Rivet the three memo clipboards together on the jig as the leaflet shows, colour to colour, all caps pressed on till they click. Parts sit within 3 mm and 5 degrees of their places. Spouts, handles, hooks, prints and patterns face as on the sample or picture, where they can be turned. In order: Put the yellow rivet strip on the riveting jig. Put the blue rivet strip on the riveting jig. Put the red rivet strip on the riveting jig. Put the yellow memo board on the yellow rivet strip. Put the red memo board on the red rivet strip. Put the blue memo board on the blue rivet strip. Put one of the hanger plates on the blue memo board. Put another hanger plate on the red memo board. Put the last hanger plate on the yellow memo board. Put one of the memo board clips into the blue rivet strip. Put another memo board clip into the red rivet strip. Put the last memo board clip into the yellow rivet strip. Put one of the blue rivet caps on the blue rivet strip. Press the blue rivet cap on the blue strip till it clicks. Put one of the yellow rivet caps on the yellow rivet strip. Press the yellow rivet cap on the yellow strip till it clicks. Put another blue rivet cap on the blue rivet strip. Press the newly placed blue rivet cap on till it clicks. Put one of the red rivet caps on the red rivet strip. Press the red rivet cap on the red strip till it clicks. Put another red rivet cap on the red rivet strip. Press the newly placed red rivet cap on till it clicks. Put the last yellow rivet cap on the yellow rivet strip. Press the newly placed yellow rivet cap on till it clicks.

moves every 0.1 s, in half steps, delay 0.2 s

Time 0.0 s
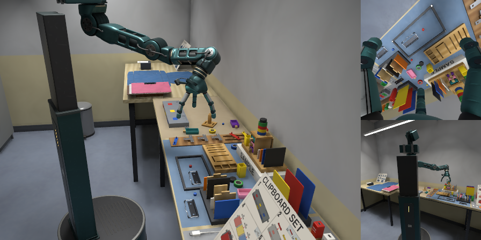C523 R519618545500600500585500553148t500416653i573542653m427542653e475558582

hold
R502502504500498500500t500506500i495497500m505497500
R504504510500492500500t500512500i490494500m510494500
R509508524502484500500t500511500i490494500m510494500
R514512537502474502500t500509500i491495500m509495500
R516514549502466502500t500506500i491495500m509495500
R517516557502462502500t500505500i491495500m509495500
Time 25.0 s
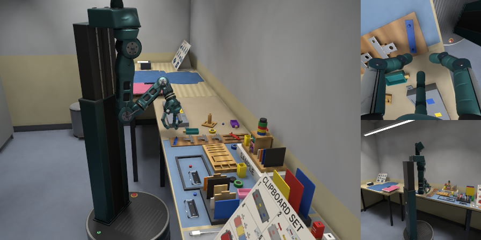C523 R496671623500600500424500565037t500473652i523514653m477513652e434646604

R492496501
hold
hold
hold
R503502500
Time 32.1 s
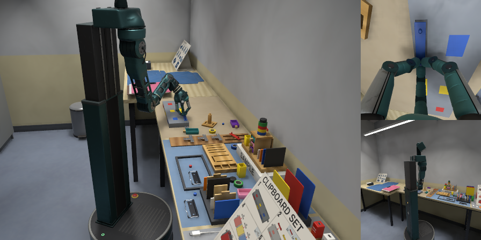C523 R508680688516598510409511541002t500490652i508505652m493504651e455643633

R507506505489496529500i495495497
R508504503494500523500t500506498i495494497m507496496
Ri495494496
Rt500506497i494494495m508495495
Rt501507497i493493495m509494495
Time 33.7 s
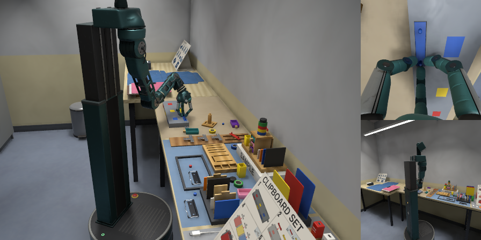C523 R508681689500600501406500535016t500483652i514508652m486508652e460640639

R501488498t500490500i510506500m489506500
R509476494502502501500m492505500
R521466488502506501500
R541462473500512500500t500499500
R560462456497518500500
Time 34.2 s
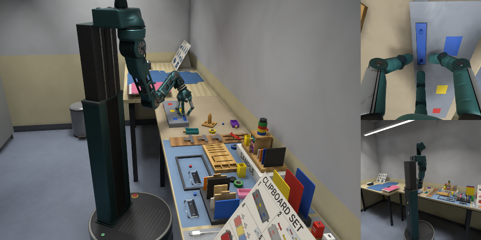C523 R510676688500600502407499537038t500473652i523513652m477513652e462640639

R576468441499522502500
R583476431499524502500
R586484423497524500500
R586490423497524500500
R587492424498524499500
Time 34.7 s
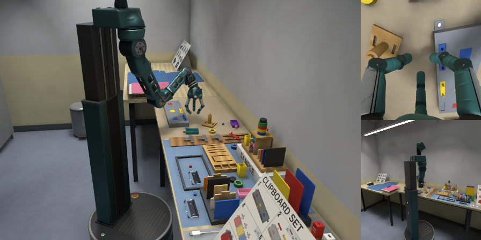C523 R531669670499600500417499556038t500473652i524514652m476514652e472637638

R589494425498524499500
R589498428498524499500
R593500431498526499500
R593504431500526497500
R593504431500524497500
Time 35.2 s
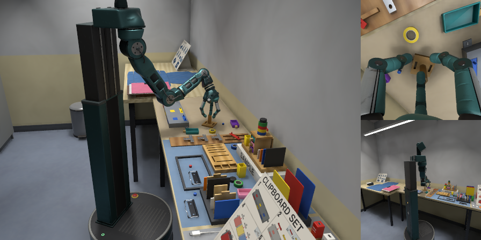C523 R552668653499600500430499571038t500473652i524514652m476514652e486632634

R586506433501522498500
R577502439501520498500
R555502453500516497500
R536500469500510497500
R519500484500506497500
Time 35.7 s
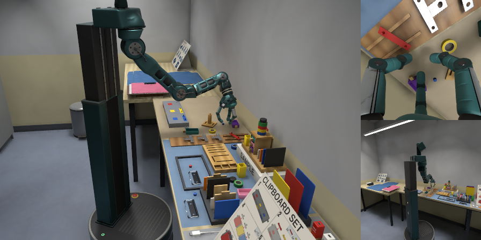C523 R573669637499600500445499583038t500473652i524514652m476514652e502622630

R506498495
hold
hold
R505518496t500501500m501499500
R510536490500502500500t500503500i497498500m503498500
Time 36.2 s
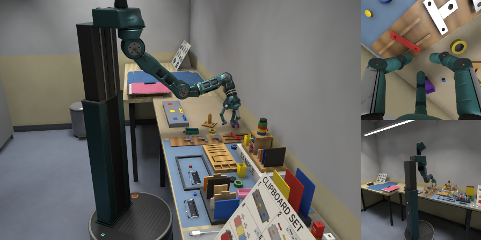C523 R575669635500600500447500585038t500473652i524514652m476514652e503620629

R512544486500504500500
R511540488500506500500t500501500i499500500
R507524493t500504499i495497499m506497498
Rt500501500i499500500m501499500
R500500500t500503499i496497498m505497498
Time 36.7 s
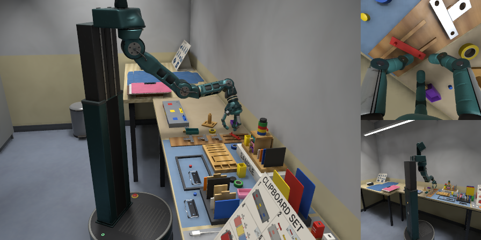C523 R577678632500600500450500586031t500476652i521512652m480512652e505618628

Rt500499501i501500501m498501501
R500502500t500501501i500500501m501500501
R500510500t500503501i498499501m502499501
R500520500t500505500
R500526500t500505500i496498500m504497500
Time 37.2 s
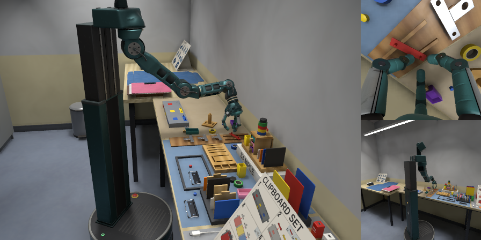C523 R578679632500600500450500586026t500478653i519511652m482510652e505618628

R500524500t500505500i496498500m504498500
R500514500t500505500i496498500m504498500
Rt500505500i496498500m504497500
Rt500505500i496498500m504497500
Rt500505500i496498500m505497500
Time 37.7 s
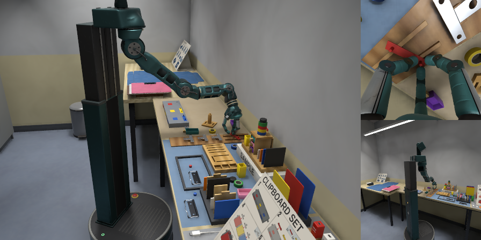C523 R578683632500600500450500586012t500487653i514508652m488507653e506618628

Rt500505500i496498500m505497500
Rt500505500i496498500m505497500
Rt500501500i499500500m501499500
Rt500504497i495497497m505497496
Rt500507495i491495494m510495493
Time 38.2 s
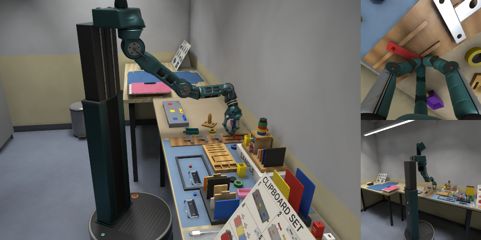C523 R578683632500600500450500586003t500492653i511506653m492505654e506618628

Rt500509495i489493493m512493492
Rt500508496
Rm510494494
hold
R500494500
R500488500
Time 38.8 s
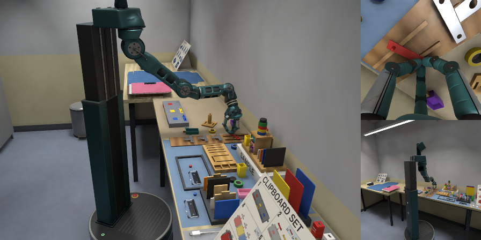C523 R577683632500600500450500586001t500493652i510506652m493504652e506618628

R497480500501504498500
R494474505504508498500
R486474512509514494500
R479478517514520490500
R471484521520526489500
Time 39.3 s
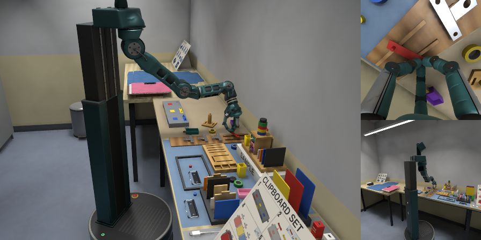C523 R577679633502600502453499588001t500493652i510506652m493504652e504620628

R467486523522528489500
R463488525524528487500
R460490526524528487500
R459490527524530487500
R457490526524530490500
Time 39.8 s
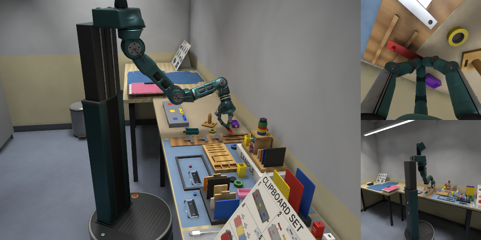C523 R568674640517596520476484596001t500493652i510506652m493504652e493630626

R457490526524528490500
R456490528524528490500
R454492527524528490500
R456494528524530490500
R458494529526530491500
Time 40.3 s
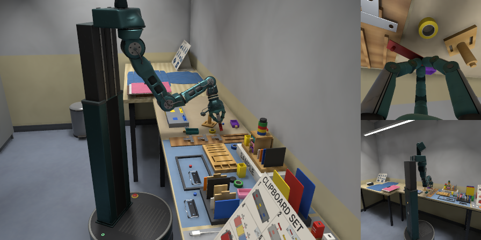C523 R558672647532589532497467594001t500493652i510506652m493504652e480638623

R459494527525530493500
R462496527525530493500
R463498528523530494500
R468498529523530494500
R469498530524530497500
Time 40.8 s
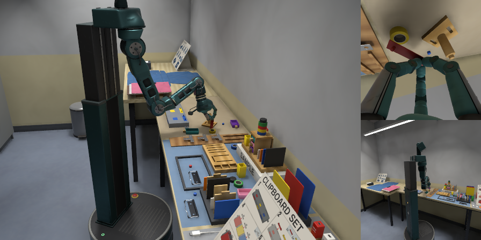C523 R547670655550577540520445581001t500493652i510506652m493504652e467643621

R471498531523532499500
R471498531523532499500t500507496i489494493m511495494
R474498533523532502500m511495494
R476500534522532503500m511495494
R479498537522532503500m511495494
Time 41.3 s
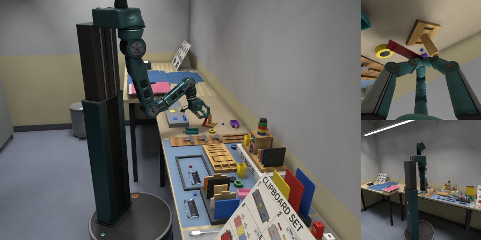C523 R540669663563568538540430559001t500493652i510506652m493504652e460645619

R480498539521532505500m511495494
R480498542521534508500i489494494m511495494
R481498545520534509500m511495494
R481496548519532511500m511495494
R482494551519532511500m511496494
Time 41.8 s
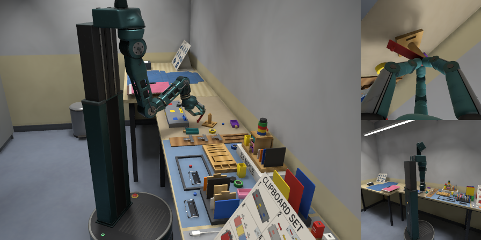C523 R535669673569565531556424534001t500493652i510506652m493504652e459645622

R482492553518532513500m511496494
R483490556518532513500m511496494
R480490557517534514500m511496494
R480490557517534514500m511496494
R480488557516534516500m511496494
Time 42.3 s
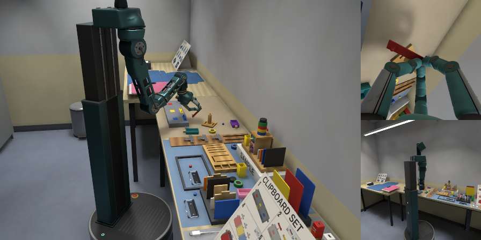C523 R530667686570568521569428503001t500493652i510506652m493504652e462642630

R478488556516532516500m511496494
R479490554514532515500m511496494
R478492553514534515500t500506497m511496494
R476492552514534515500m511496494
R476494549513534516500m511496494
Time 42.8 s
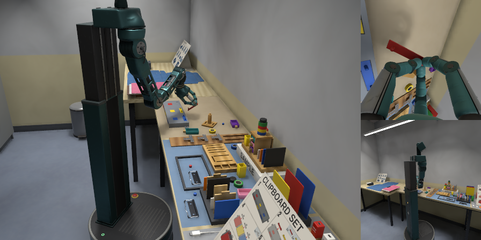C523 R524665700566575510574439472001t500493652i510506652m493504652e466638641

R474498548513534516500m511496494
R475500546513534516500m511496494
R473502545513534516500m511496494
R475504543513534516500m511496494
R473508542513534516500m511496494
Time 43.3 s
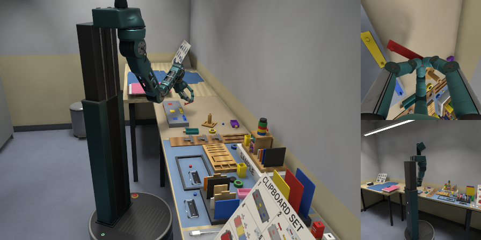C523 R517664714554584499567456441001t500493652i510506652m493504652e467633651

R474510540511534515500m511496494
R473512542511532515500m511496494
R475512543514532515500m511496494
R473516542515534518500m511496494
R473518542513534516500m511496494
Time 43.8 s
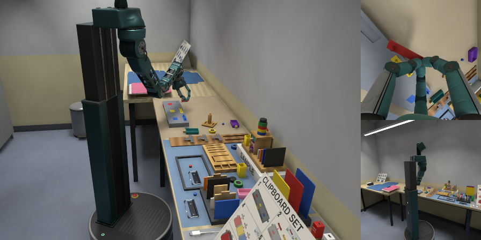C523 R510667724542590493553470421001t500493652i510506652m493504652e468628657

R473520542513532516500m511496494
R473518542513532516500m511496494
R475518539513530516500m511496494
R480516535512526514500m511496494
R486514524510518510500m511496494
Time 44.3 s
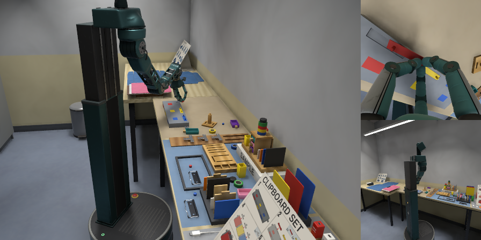C523 R503672735526596494529486405001t500493652i510506652m493504652e467625663

R490508515507512507500m512496494
R494502508i488494493m512496494
R498500503m511496494
Rm511496494
Rm511496494
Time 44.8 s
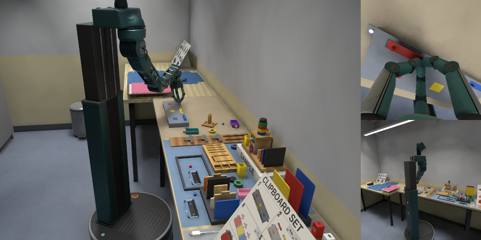C523 R500674740518598497518493402001t500493652i510506652m493504652e467623664

R500502500m511496494
R498514499m511496493
R497524500498496499500m511496494
R496526502498492499500m511497494
R495518507500492500500m511497494
R493514503507502505500m511497494
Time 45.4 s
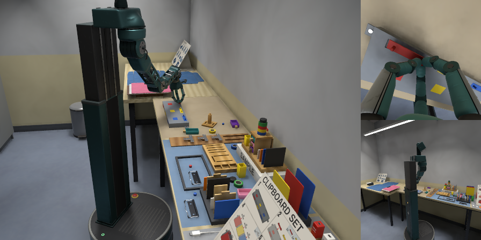C523 R499678740519598496520493402001t500493652i510506652m493504652e467623664

R493510500512510511500m511497494
R501506496508510523500t501506497m512496494
R507502497500504532500t501506497m511497494
R508502499498500523500m511497494
R503502500t501504498i492496495m508498496
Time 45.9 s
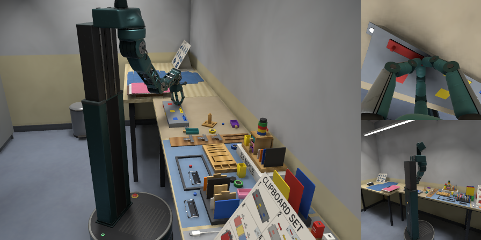C523 R498681740505600501517500401001t500493652i510506652m493504652e470623663

Rm508498496
Ri490495495m508498496
Ri492496496m507498497
Rt500501499i497498499m502499499
R500500500497500500500t500499500i501500500m499500500
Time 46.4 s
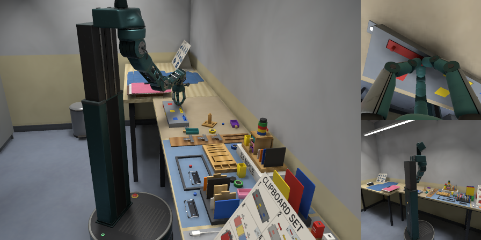C523 R499681740501600501517501402001t500492652i510506652m493504652e472622664

Rt500499500i501501500m499501500
Rt500498500i502501500m498501500
Rt500498500i502501500m498501500
Rt500493500i505503500m494503500
Ri505503500m494503500
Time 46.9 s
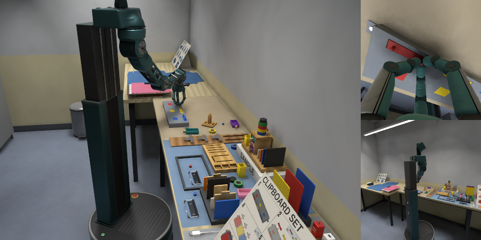C523 R499681740500600499517499402006t500490652i512507652m492505652e472621664

Rt500495500i503502500
Ri500500501
R500496500t500493500i504502500m494504500
R500490500t500488500i509505500m490506500
R503476495500496500500t500486500i512507500m487507500
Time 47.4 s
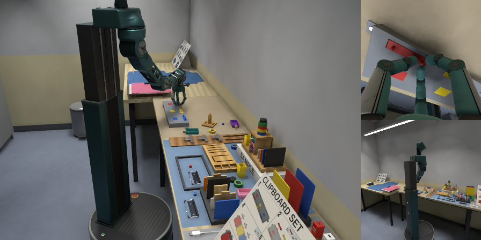C523 R499680740500600500517499402020t500482652i517510653m485509652e472621664

R509462491500492500500i509505500
R515446481500486500500
R524434473500480500500
R532424461500472500500
R538418456499468502500
